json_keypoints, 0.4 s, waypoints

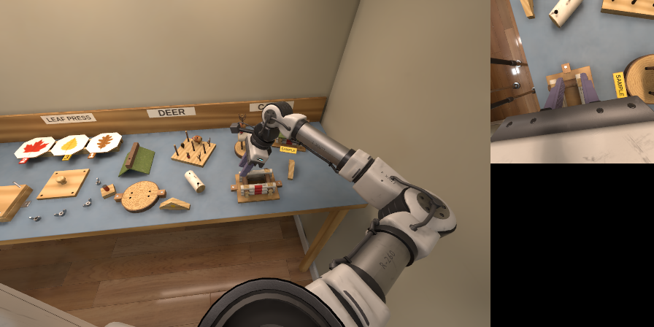R 685 164 89, -15 38 -91, 93 37 0, 31. Base. Camera 246 23 601, 66 20 -73, 29 -96 0
{"arm": {"points": [702.9, 118.5, 198.2, 660.7, 154.9, 88.8, 708.4, 174.1, 88.9]}, "base": [0.0, 0.0, 0.000]}

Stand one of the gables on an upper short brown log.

{"arm": {"points": [601.9, 233.4, 204.7, 563.4, 272.2, 94.8, 612.5, 287.3, 95.0]}}
